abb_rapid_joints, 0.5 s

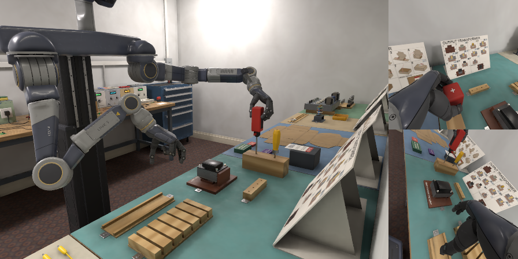R joints 11 25 -69 117 12 -89 23, 330 76 143, -1 0 -100, 71 71 0, 88, tips 15 -5 124, 24 98 125, 6 99 126, -10 41 66, -21 39 59. L joints 83 84 -87 56 130 -71 -25, 486 495 250, -1 -57 -82, -100 2 0, 36, tips 16 -19 124, 20 -70 125, 3 -70 125, -13 -70 122, -28 -66 109. Torso joints 630. Base. Camera 934 -541 479, -59 77 -25, 79 61 -2
T_ROB_R: MoveAbsJ [11.2,24.7,-69.5,116.5,12.0,-88.7,22.9], vmax, fine, tool0;
T_ROB_R: g_MoveTo 87.9;
T_ROB_R: Set_thumb [14.6,-4.6,124.4];
T_ROB_R: Set_index [23.8,97.9,125.4];
T_ROB_R: Set_middle [6.0,98.7,125.7];
T_ROB_R: Set_ring [-9.9,40.6,65.7];
T_ROB_R: Set_little [-21.4,38.8,59.1];
T_ROB_L: MoveAbsJ [83.1,83.8,-87.3,56.4,130.0,-70.5,-25.1], vmax, fine, tool0;
T_ROB_L: g_MoveTo 35.9;
T_ROB_L: Set_thumb [15.8,-19.4,124.4];
T_ROB_L: Set_index [20.1,-70.4,125.4];
T_ROB_L: Set_middle [3.2,-70.3,125.3];
T_ROB_L: Set_ring [-12.5,-69.8,121.8];
T_ROB_L: Set_little [-27.7,-65.9,109.1];
Set_torso [629.9];
Set_base [0.0,0.0,0.0];

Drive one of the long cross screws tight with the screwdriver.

T_ROB_R: MoveAbsJ [11.2,24.7,-69.5,116.5,11.9,-88.6,22.8], vmax, fine, tool0;
T_ROB_R: g_MoveTo 88.0;
T_ROB_R: Set_thumb [14.7,-5.2,124.4];
T_ROB_R: Set_index [23.8,97.7,125.4];
T_ROB_R: Set_middle [5.9,98.5,125.7];
T_ROB_R: Set_ring [-10.0,40.7,65.7];
T_ROB_R: Set_little [-20.8,38.9,58.7];
T_ROB_L: MoveAbsJ [88.1,88.6,-87.0,74.7,130.0,-65.4,-13.4], vmax, fine, tool0;
T_ROB_L: g_MoveTo 21.1;
T_ROB_L: Set_thumb [18.2,-54.0,113.3];
T_ROB_L: Set_index [19.9,-50.2,119.4];
T_ROB_L: Set_middle [3.9,-59.4,121.4];
T_ROB_L: Set_ring [-11.9,-64.8,120.6];
T_ROB_L: Set_little [-27.5,-66.5,109.1];
Set_base [0.1,0.0,0.0];
